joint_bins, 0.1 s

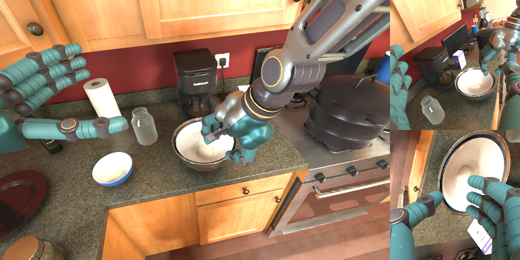R joints -51 38 -32 125 17 3 -16, 635 58 185, 40 17 -90, 83 35 43, 50, tips 0 -41 232, 37 38 234, 0 37 234, -37 38 235. L joints 43 27 -3 99 65 90 -65, 646 383 434, 47 -88 -7, -86 -44 -26, 202, tips 0 120 232, 37 -117 234, 0 -117 234, -37 -117 234. Torso joints 224. Camera 227 211 644, 73 -11 -67, -19 -98 -5

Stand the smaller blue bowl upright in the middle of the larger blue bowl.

123 124 122 127 126 134 128 68 128 126 128 128 130 128 128 131 128 128 131 128 128 126 126 133 130 120 130 255 128 126 128 128 130 128 128 130 128 128 130 128 128
